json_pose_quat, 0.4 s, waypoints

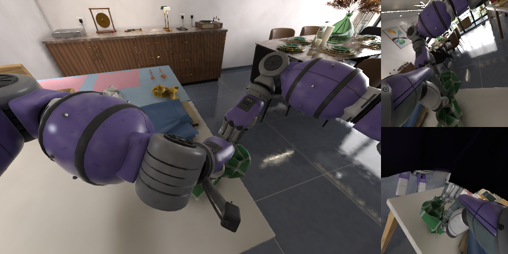R 491 -104 931, -9 10 -99, -68 72 13, 0, tips 14 46 121, 17 58 125, 4 55 123, -13 53 122. L 390 -49 931, 15 -9 -99, -83 53 -17, 0, tips 14 -43 122, 17 -58 125, 4 -57 124, -13 -54 122. Base. Head 4 42. Camera 187 6 1259, 74 5 -67, 7 -100 0
{"right": {"position": [0.491, -0.104, 0.931], "rotation": [0.023, 0.370, -0.927, -0.062], "gripper": 0.000, "thumb": [0.014, 0.046, 0.121], "index": [0.017, 0.058, 0.125], "middle": [0.004, 0.055, 0.123], "ring": [-0.013, 0.053, 0.122]}, "left": {"position": [0.390, -0.049, 0.931], "rotation": [0.042, -0.480, 0.873, -0.075], "gripper": 0.000, "thumb": [0.014, -0.043, 0.122], "index": [0.017, -0.058, 0.125], "middle": [0.004, -0.057, 0.124], "ring": [-0.013, -0.054, 0.122]}, "base": [0.000, 0.000, 0.000], "head": [0.071, 0.732]}

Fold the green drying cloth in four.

{"right": {"position": [0.489, -0.106, 0.964], "rotation": [0.024, 0.248, -0.964, -0.089], "thumb": [0.019, 0.073, 0.105], "index": [0.019, 0.037, 0.116], "middle": [0.004, 0.048, 0.120], "ring": [-0.013, 0.054, 0.122]}, "left": {"position": [0.402, -0.020, 0.963], "rotation": [0.054, -0.444, 0.889, -0.101], "thumb": [0.019, -0.072, 0.106], "index": [0.020, -0.039, 0.116], "middle": [0.005, -0.048, 0.120]}}
